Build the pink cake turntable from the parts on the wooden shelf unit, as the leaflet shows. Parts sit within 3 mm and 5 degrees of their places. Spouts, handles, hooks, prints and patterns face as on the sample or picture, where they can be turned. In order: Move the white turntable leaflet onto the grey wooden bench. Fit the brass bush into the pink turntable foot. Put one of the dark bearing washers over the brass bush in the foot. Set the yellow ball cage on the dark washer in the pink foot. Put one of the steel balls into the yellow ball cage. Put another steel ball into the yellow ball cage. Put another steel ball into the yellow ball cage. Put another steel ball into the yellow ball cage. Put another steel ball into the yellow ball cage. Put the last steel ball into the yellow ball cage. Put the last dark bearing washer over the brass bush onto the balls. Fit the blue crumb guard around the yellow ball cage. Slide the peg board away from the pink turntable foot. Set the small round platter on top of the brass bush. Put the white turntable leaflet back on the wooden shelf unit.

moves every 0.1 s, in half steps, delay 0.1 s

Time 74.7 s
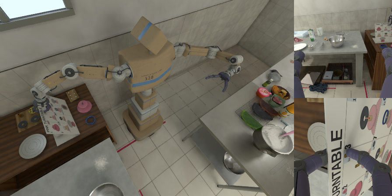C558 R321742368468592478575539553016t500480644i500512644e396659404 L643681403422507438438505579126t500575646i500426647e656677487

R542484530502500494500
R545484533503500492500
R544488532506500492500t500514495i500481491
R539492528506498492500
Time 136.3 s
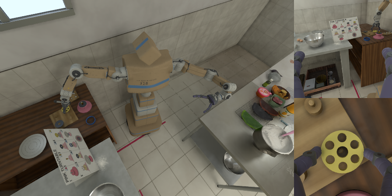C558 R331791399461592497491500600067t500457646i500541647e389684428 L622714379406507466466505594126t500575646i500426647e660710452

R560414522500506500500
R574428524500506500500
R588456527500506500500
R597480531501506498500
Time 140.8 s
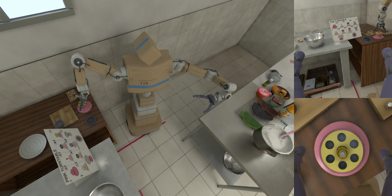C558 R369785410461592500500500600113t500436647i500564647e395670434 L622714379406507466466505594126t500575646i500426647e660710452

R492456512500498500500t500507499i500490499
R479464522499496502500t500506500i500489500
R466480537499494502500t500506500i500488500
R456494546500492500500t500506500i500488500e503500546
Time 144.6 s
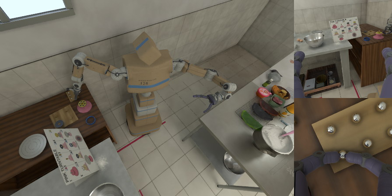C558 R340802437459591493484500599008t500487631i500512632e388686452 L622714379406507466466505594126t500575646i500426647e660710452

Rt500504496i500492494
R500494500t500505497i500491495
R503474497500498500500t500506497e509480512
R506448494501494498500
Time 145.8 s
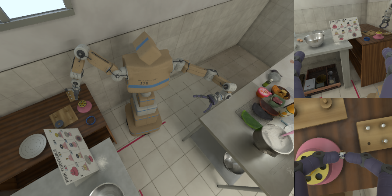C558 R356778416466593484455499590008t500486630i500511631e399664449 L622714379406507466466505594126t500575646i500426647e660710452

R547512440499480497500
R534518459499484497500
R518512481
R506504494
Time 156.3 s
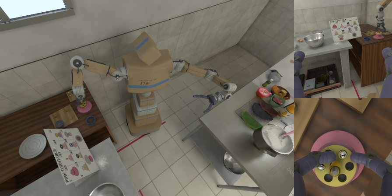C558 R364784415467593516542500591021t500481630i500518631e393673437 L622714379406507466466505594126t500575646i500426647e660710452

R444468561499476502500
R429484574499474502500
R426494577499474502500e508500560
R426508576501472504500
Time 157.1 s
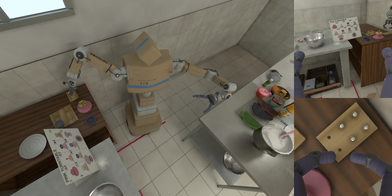C558 R338785441461592503508500600021t500481630i500519631e393677456 L622714379406507466466505594126t500575646i500426647e660710452

R476550525499484502500
R489528513499490502500
R498508506
hold
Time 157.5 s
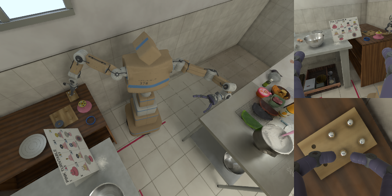C558 R333794446459591499498500600021t500481630i500519631e391683457 L622714379406507466466505594126t500575646i500426647e660710452

hold
R501514503500502500500t500499500i500501500
R502532501
R502536501
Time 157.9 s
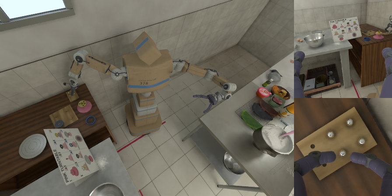C558 R334797446459591499498500600022t500481630i500519631e389685456 L622714379406507466466505594126t500575646i500426647e660710452

R501526503
R502514501
hold
hold
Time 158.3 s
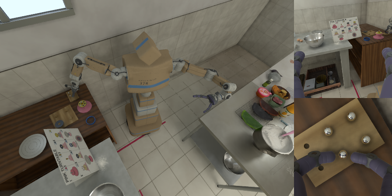C558 R334802445459591499498500600023t500480630i500519631e388689455 L622714379406507466466505594126t500575646i500426647e660710452

hold
hold
hold
R501498504
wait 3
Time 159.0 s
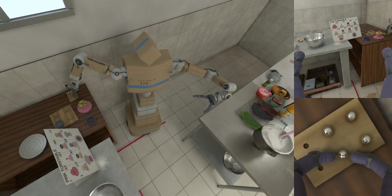C558 R334802446459591499498500600023t500480630i500519631e388688456 L622714379406507466466505594126t500575646i500426647e660710452

Rt500506500i500494500
hold
Ri500494500
Rt500503499i500494499
Rt500502500i500494500
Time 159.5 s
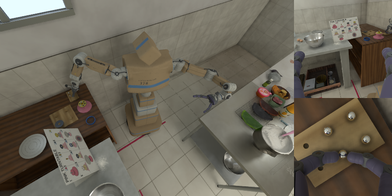C558 R334802446459591499498500600010t500486630i500513631e388688456 L622714379406507466466505594126t500575646i500426647e660710452

Rt500503500i500494500
Rt500499499i500498498
Rt500502498i500495496
Rt500504496i500492494
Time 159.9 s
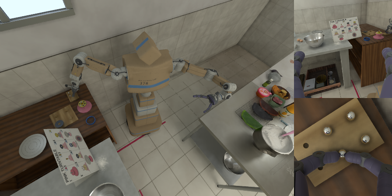C558 R334802446459591499498500600008t500486630i500511631e388688456 L622714379406507466466505594126t500575646i500426647e660710452

Rt500505497i500492495
R502486501t500506497i500491495e504492506
R505462498501498498500e512470508
R512438491501494498500e520450509
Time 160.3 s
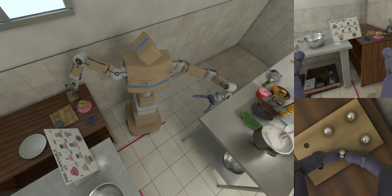C558 R334799445460592499498500600008t500486630i500511631e389686457 L622714379406507466466505594126t500575646i500426647e660710452

R523422483501490496500e528436506
R535418472501484496500
R544422465500480494500
R554436456500480494500
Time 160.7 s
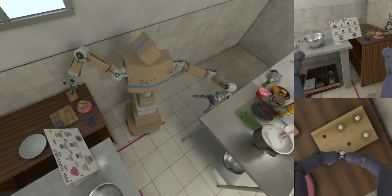C558 R341783440462593496488499599008t500486630i500511631e396672457 L622714379406507466466505594126t500575646i500426647e660710452

R564458446500480494500
R570480442500482494500
R575492440500482494500
R574500437500482494500
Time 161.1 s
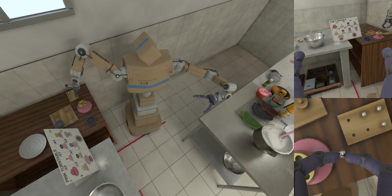C558 R356777427467594492474499597008t500486630i500511631e401664453 L622714379406507466466505594126t500575646i500426647e660710452

R572504441500482494500
R562510450499484496500
R545516463499488496500
R527516478499492496500
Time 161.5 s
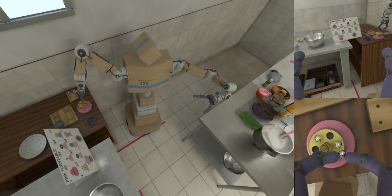C558 R368779417470595489464499593008t500486630i500511631e400663448 L622714379406507466466505594126t500575646i500426647e660710452

R512508490
hold
R501498503
hold
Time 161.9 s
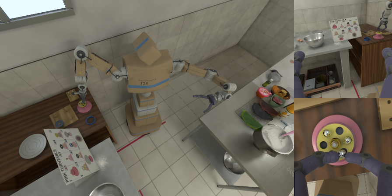C558 R370781415472595489462500593008t500486630i500511631e399664447 L622714379406507466466505594126t500575646i500426647e660710452

R501506504
R500520506499498502500
R500530506
R498528506
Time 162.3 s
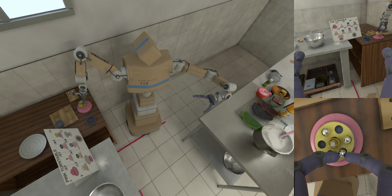C558 R370785416471595488461500592008t500486630i500511631e397667447 L622714379406507466466505594126t500575646i500426647e660710452

R499518502
hold
hold
hold
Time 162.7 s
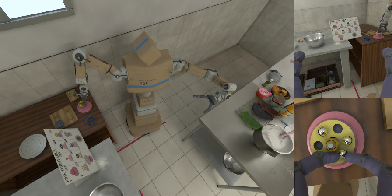C558 R370787416471595488461500592008t500486630i500511631e396669446 L622714379406507466466505594126t500575646i500426647e660710452

Rt500503498i500495498
Rt500500501i500499500
Rt500498500i500502500
Rt500495500i500505500
Ri500507500
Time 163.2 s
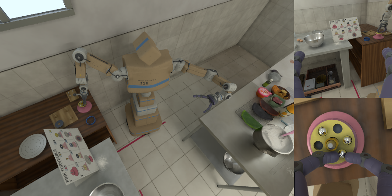C558 R370787416471595488461500592010t500485630i500511631e396669446 L622714379406507466466505594126t500575646i500426647e660710452

Ri500506500
hold
hold
hold
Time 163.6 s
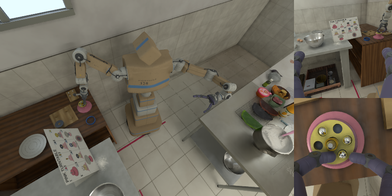C558 R370787416471595488461500592021t500481630i500518631e396669446 L622714379406507466466505594126t500575646i500426647e660710452

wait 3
R499484504500502500500
R494462506500504500500
R476452515499508502500e522472521
R449460530499516504500
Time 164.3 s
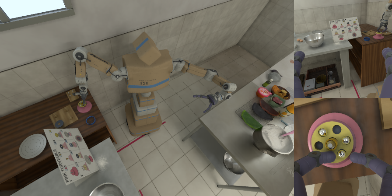C558 R369782416471595489463500593021t500481630i500518631e399665448 L622714379406507466466505594126t500575646i500426647e660710452

R425476543498520506500
R413490547498522506500
R410498549500522506500
R410500549500522506500
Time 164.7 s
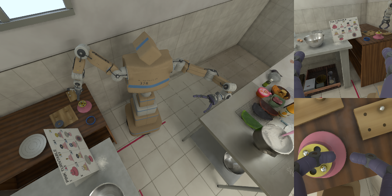C558 R353778425466594492477500597021t500481630i500518631e398666451 L622714379406507466466505594126t500575646i500426647e660710452

R414506546499522508500
R415518546499524508500
R426536541499524508500
R437554535499522508500
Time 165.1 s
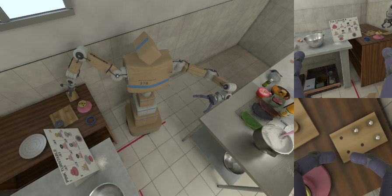C558 R335781434461592498493500600021t500481630i500518631e393674451 L622714379406507466466505594126t500575646i500426647e660710452

R452560527500518506500
R466552518500514506500
R481536510501510504500
R494516506
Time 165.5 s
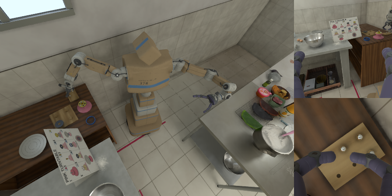C558 R325793439458590502506500600021t500481630i500518631e388685448 L622714379406507466466505594126t500575646i500426647e660710452

hold
hold
hold
R500516500t500499500i500501500e496516505
